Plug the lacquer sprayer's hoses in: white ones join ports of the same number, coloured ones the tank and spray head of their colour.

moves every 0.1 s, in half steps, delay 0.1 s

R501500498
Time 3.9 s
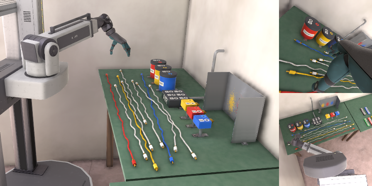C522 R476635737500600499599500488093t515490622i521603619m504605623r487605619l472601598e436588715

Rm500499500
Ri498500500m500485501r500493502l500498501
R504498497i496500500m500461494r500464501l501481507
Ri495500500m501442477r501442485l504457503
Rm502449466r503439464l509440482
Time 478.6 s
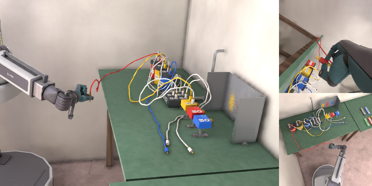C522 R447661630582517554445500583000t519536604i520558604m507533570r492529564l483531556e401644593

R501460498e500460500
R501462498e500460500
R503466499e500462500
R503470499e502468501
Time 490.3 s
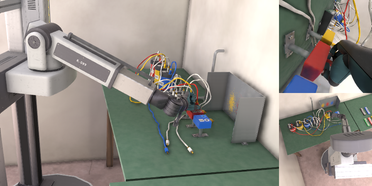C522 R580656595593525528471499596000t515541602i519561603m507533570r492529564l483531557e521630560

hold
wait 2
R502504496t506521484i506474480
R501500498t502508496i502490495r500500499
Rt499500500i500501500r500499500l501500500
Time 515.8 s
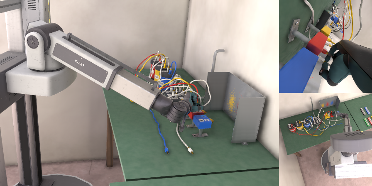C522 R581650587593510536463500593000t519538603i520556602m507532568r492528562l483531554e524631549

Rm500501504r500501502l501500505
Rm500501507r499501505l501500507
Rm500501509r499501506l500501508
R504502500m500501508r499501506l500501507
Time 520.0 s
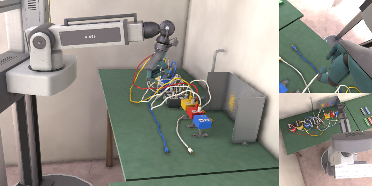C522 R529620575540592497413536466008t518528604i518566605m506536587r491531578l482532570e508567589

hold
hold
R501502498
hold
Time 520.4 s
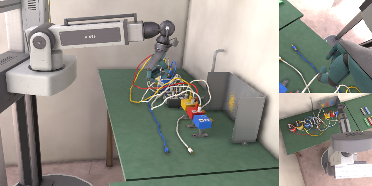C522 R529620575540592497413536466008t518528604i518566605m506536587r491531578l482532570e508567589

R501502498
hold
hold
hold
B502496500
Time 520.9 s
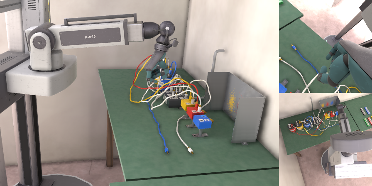C522 R529620575540592497413536466008t518528604i518566605m506536587r491531578l482532570e508567589

B506486500
B511472500
B516460500
B519452500
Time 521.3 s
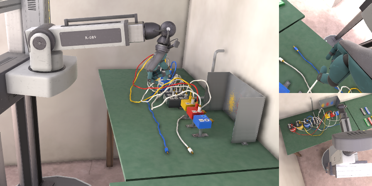C522 R531620567540592497413536466008t518528604i518566605m506536587r491531578l482532570e511568577

B520449500
B520451500
B517459500
B512472500
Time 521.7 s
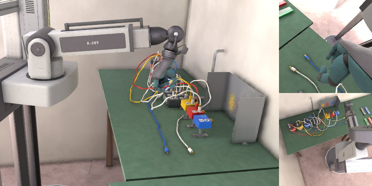C522 R537620544540592497413536466008t518528604i518566605m506536587r491531578l482532570e516567556

B505486500
hold
hold
hold
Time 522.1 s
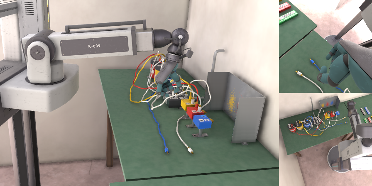C522 R538620539540592497413536466008t518528604i518566605m506536587r491531578l482532570e517567553

hold
R504532497500500504500
R504566497501502507500
R508592497501504512500
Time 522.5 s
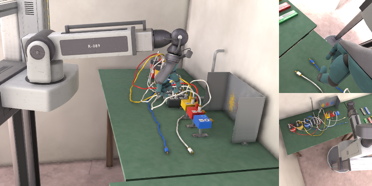C522 R538625539538593497412534466008t518528604i518566605m506536587r491531578l482532570e518573553

R508606497501504516500
R508616497501504521500
R508614497501504521500
R508604497501504516500
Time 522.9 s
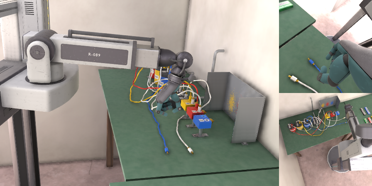C522 R539649539526597496408523469008t518528604i518566605m506536587r491531578l482532570e527594552

R505590498502504514500
R504572497502504510500
R504556497501502507500
R501530498
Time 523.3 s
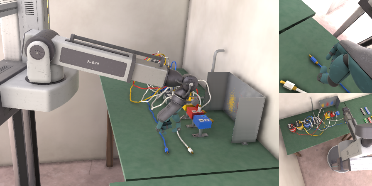C522 R540667538516599496405515472008t518528604i518566605m506536587r491531578l482532570e533609551

hold
hold
hold
hold
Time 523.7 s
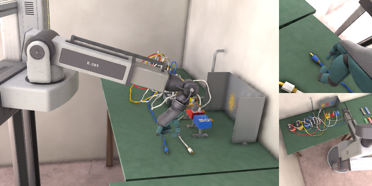C522 R540670538515599496405514472008t518528604i518566605m506536587r491531578l482532570e533610551

hold
hold
R503498499
hold
R501500498
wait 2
R496518482500502500500
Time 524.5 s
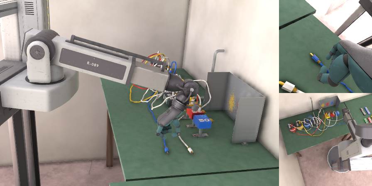C522 R540669538515599496405514472008t518528604i518566605m506536587r491531578l482532570e533610551

R489536468
R490546470500502500500
R493546483
R497536492500502500500
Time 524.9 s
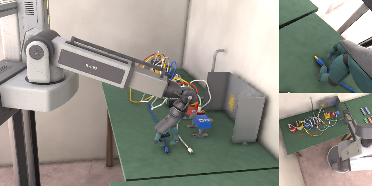C522 R538679533515599496405514474008t518528604i518566605m506536587r491531578l482532570e532618547

R500526496
R501514498
Ri500501501
hold
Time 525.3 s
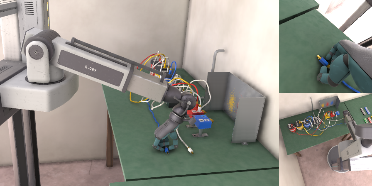C522 R537681533515599495404514474007t518528604i518565604m506536587r491531578l482532570e532620547

Ri500503502
Rt500502500i500500501
Rt500505500i500496501
hold
Rt500504500i500496500
Rt500503500i501496500
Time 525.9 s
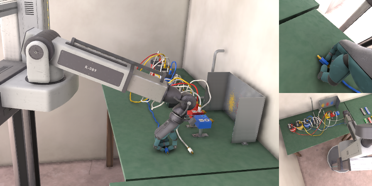C522 R537682533515599495404514474001t518533604i519561604m506536587r491531578l482532570e532621546

Rt499500500i501496500
Rt500500499i500498500m500500499
Rt500503497i500497498m500499496r500499496l501499497
R503500499t501507496i501495497m500498496l502499496
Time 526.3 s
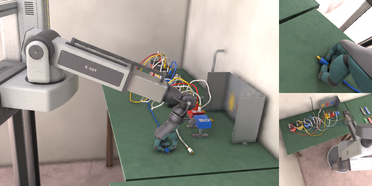C522 R538682533516599495404514474000t518534603i519559603m506535584r492531576l482532568e532621546

R502492501i501495497m500498496r500499496
R500484500t500507497i501492496m501498496r500499496l502500496
R501478498t500507497i501492496m501498496r500499496l501499496
R501474498m500499496r500499496l501499496
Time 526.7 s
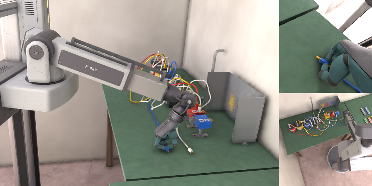C522 R538679533515599495404514474000t518535604i519557603m507533580r492529573l483531564e532618547

R501470498t501507496m500499496r500499496l501499496
R501468498m500499496r500499496l501500497
R501480498t501507495m500499496r500499496l501500497
Rm500499496r500499496
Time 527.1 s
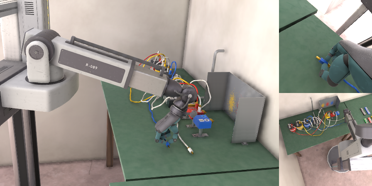C522 R538673533516599495404514474000t518536604i519557603m507532575r492528568l484530559e532613547

hold
R501500498m500500497r500500497l500501499
R501494498502502496500t501509494i502492496
R501464498512508486500t501513491i502488493m500501498r500501498
R501436498523514476500i502488492l500500501
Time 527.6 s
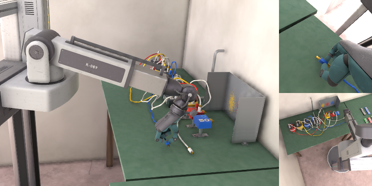C522 R538672533518598497404516476000t518536605i520557603m507532572r492528566l483531557e530609545

R510424503532518467500t501516489i501486491r500501498
R523428507539520463500i501486491
R530436511540522464500
R534444513540522464500t502517488r499500498l501500500
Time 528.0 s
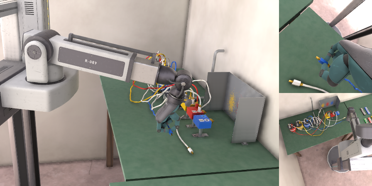C522 R542655535542589516410543496000t518536605i520556603m507532571r492529565l483531557e520594534

R538448514542522465500
R538450517543522468500
R541454521545522469500
R544460524547522470500
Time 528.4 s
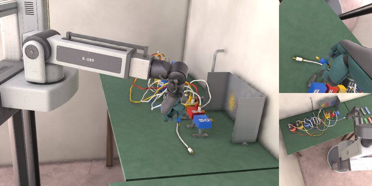C522 R550643540565569531424560527000t518536605i520557603m507532571r492529564l483531557e514589525

R547466531549522473500
R549470536551522474500
R554474540552522477500
R555480546552522481500
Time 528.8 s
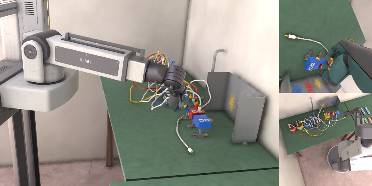C522 R561635547582542538443557559000t517536605i520557603m507533571r492529564l483531557e512593521

R559486552555520485500
R560492559555520488500
R561494569555520492500
R555498577555518494500
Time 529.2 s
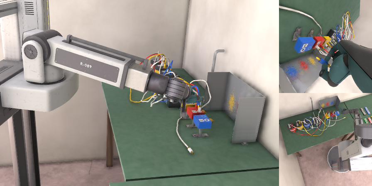C522 R574631559591519536459533585000t517536605i520557604m507533571r492529564l483531557e517605526

R539520569549518500500
R520544553538516508500t503517487m500500499
R517554533525510508500
R519550516512504504500
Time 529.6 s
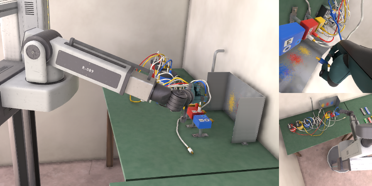C522 R581635572595510529471503596000t518536605i520557603m507533570r492529564l483531557e519619535

R515530505
R506512501
hold
hold
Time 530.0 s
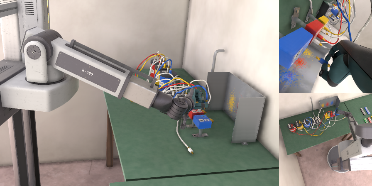C522 R584641573595510528472500596000t518537605i520557603m507533570r492529564l483531557e521623536

hold
hold
R501514498
R501526498
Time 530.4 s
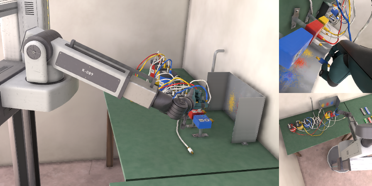C522 R584641573595510528472500596000t518537605i520557603m507533570r492529564l483531557e521624536

R501528498
R500526500
R500520500
R500516500
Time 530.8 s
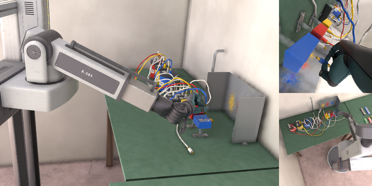C522 R584647574595510528472500596000t518537605i520557603m507533570r492529564l483531557e521628536

R501514498
R501512498
R501508498t503517486i502486491
R501506498
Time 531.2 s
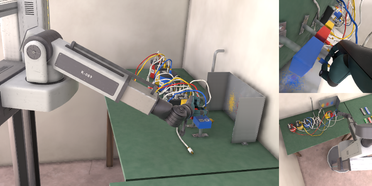C522 R583650574595510528472500596000t518537605i520557603m507533570r492529564l483531557e522630536

R500508500
R500508500
hold
hold
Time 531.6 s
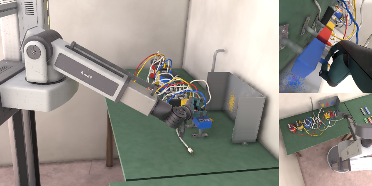C522 R583651574595510528472500596000t518537605i520557604m507533570r492529564l483531557e522631536

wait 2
R501504498t504525478i504480484m500500501l500500501
R501508498t505530469i506474475
R504512497t505531468
R506516496t506532467
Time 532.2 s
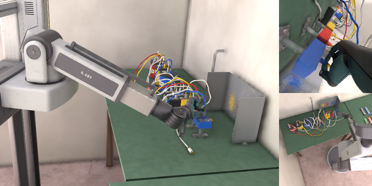C522 R583651573595510528472500596000t518537605i519557603m507532570r492529564l482531557e522632536

R506516496m500500499
R506520496
R506522496
R506524496t506530472i508472471
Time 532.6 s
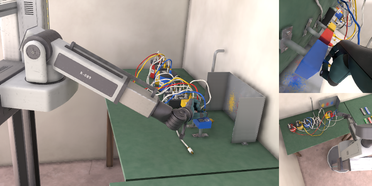C522 R583653573595510528471500596000t516538604i519558603m507532570r492529564l482531557e522634535

R506518496
hold
hold
hold
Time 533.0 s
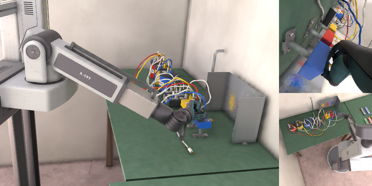C522 R584654573595510528471499596000t515540604i519560603m507532570r492529564l482531557e523635535

R503508499t508527473i508471472l501500500
R501500498t507524478i507473477r500500498l501500499
R503490499t506521482i506476482m500499499r500500497l501501498
R504482500t505517486i505479486m500499498r500500497l501500498
R505476503t502513490i503483490m500499498r500499497l501500498
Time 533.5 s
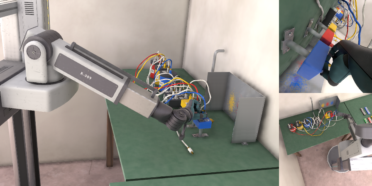C522 R584653573595511528472500596000t518538605i519558603m507532569r492528562l483531555e522633535

R508474502t500509493i502488494
R508478502t498506495i501492496r500500499l500500501
Rt497506496i500493497m500501501r500501501
Rt499505497i500496498l501500503
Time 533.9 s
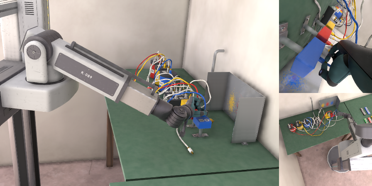C522 R584650574595510528472500596000t519537604i520554602m507532568r492528562l483531555e522630536

Rt499504498m500501503r500501501l501500503
Rm500501504r499501502l501500505
Rm500501507r499501505l501500507
R505498498m500501508r499501506l500501508
R505500498m500501508r500501505l500501507
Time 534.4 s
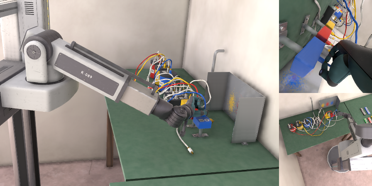C522 R584650574595510528472500596000t519538604i520555602m507533574r492529567l483530560e522631536

R505504498r500501503l500501505
R506508496m499501504r500500502
R508510497
R508512497
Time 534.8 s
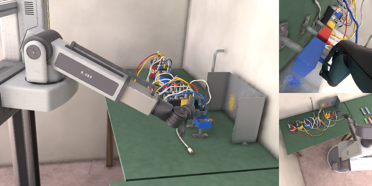C522 R584650574595510528472500596000t517538604i520555602m507534581r492530573l482531565e522631536

R511514496
hold
hold
R506506496500500500500l501500502
